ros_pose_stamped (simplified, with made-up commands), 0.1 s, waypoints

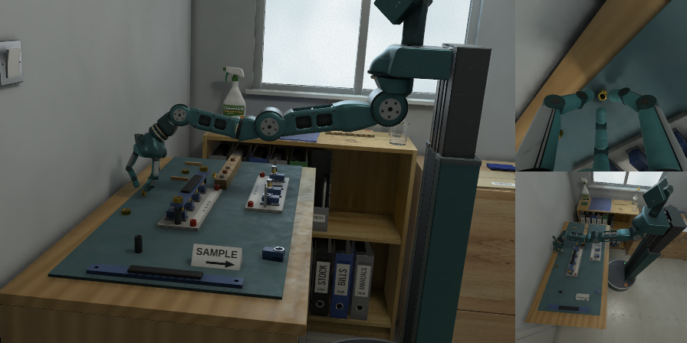R 784 68 895, 17 5 -98, -95 -24 -17, 27, tips 0 -22 153, 19 11 153, -19 11 153. Base. Camera 275 1634 1409, 10 -96 -27, -99 -12 5
pose: {position: {x: 0.7841, y: 0.0677, z: 0.8945}, orientation: {x: -0.787, y: 0.611, z: -0.052, w: 0.070}}
gripper: {position: 0.0267}
thumb: {thumb_x: 0.0000, thumb_y: -0.0215, thumb_z: 0.1531}
index: {index_x: 0.0186, index_y: 0.0107, index_z: 0.1527}
middle: {middle_x: -0.0190, middle_y: 0.0110, middle_z: 0.1527}
base: {forward: 0.0000, left: 0.0000, turn_left: 0.000}

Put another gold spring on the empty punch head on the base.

pose: {position: {x: 0.7850, y: 0.0675, z: 0.8761}, orientation: {x: -0.784, y: 0.615, z: -0.056, w: 0.067}}
gripper: {position: 0.0273}
index: {index_x: 0.0190, index_y: 0.0108, index_z: 0.1528}
middle: {middle_x: -0.0194, middle_y: 0.0110, middle_z: 0.1528}
